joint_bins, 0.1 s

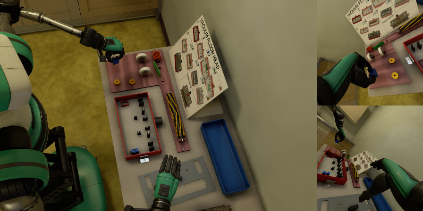R joints 6 41 1 97 111 -61 -74, 481 -224 950, 32 56 -77, 36 68 64, 96, tips 15 -12 123, 21 106 124, 4 106 125, -13 107 122, -28 104 102. L joints -9 76 -7 124 37 -61 55, 422 353 901, -3 5 -100, -98 -19 2, 13, tips 15 -28 124, 16 -67 125, 7 -45 63, -10 -43 56, -22 -42 51. Torso joints 309. Base. Camera 295 -560 2171, 17 44 -88, 96 -27 5

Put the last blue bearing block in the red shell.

128 128 128 127 128 128 127 255 128 128 128 128 128 128 128 128 128 128 128 128 128 128 128 146 110 111 131 119 110 122 0 128 128 128 128 128 128 128 128 128 128 128 128 128 128 128 129 128 128 128
